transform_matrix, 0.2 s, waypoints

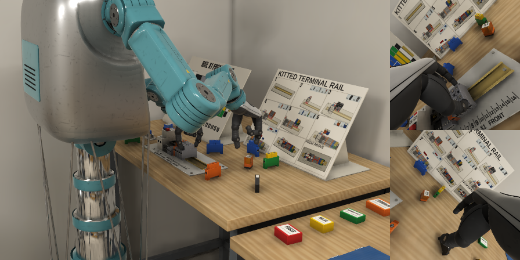R 374 -263 946, 0 0 -100, 100 5 0, 35, tips 15 12 124, 15 81 125, 6 44 74. L 326 -2 876, -1 4 -100, -100 -3 1, 26, tips 15 -19 124, 15 -75 125, 7 -45 63. Base. Camera -498 -1468 1402, 48 83 -27, 87 -50 0
right matrix: -0.053 0.999 0.002 0.374 0.999 0.053 0.003 -0.263 0.003 0.002 -1.000 0.946; gripper: 0.035; thumb: 0.015 0.012 0.124; index: 0.015 0.081 0.125; middle: 0.006 0.044 0.074
left matrix: 0.026 -1.000 -0.008 0.326 -0.999 -0.026 0.043 -0.002 -0.043 0.007 -0.999 0.876; gripper: 0.026; thumb: 0.015 -0.019 0.124; index: 0.015 -0.075 0.125; middle: 0.007 -0.045 0.063
base: 0.000 0.000 0.000

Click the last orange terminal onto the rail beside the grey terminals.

right matrix: -0.105 0.994 0.002 0.354 0.994 0.105 0.003 -0.227 0.003 0.002 -1.000 0.942
left matrix: 0.025 -1.000 -0.008 0.326 -0.999 -0.025 0.042 -0.002 -0.043 0.007 -0.999 0.888; gripper: 0.032; thumb: 0.015 -0.013 0.125; index: 0.015 -0.081 0.126; middle: 0.007 -0.045 0.070
